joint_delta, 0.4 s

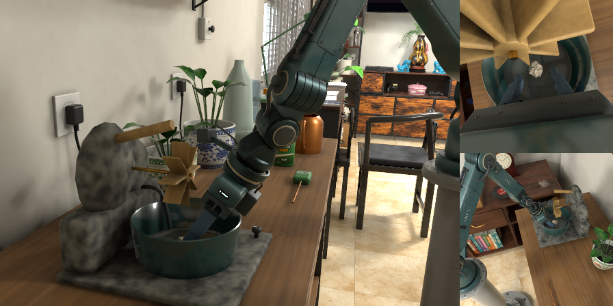R joints -39 44 116 21 -6 38, 450 238 57, 55 -2 -84, -3 -100 0, 56. Camera 231 870 363, 25 -93 -25, -96 -27 2

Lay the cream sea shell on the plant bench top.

R514534474490488491500
